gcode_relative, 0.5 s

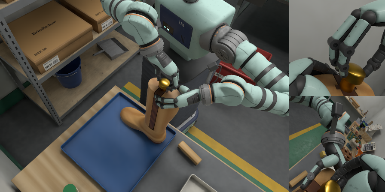R 406 232 396, 0 0 -100, -15 99 0, 28, tips 12 19 104, 18 60 105, 4 60 105. L 407 237 348, 16 -90 -40, -98 -17 0, 50, tips 13 -8 105, 19 -70 106, 3 -71 106. Camera 739 477 934, -39 -38 -84, -75 65 6

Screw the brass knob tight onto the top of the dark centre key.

T1 G91 G1 X-0.1 Y0.1 Z-0.1 A-0.3 B0.1 C-54.0 S10.9
T1 M100 (thumb) 0.9 8.5 -3.3
T1 M100 (index) -0.2 -7.0 -1.9
T1 M100 (middle) 0.0 -5.9 -2.5
T2 G91 G1 X-0.1 Y-0.6 Z0.2 A0.0 B0.0 C0.0 S35.1
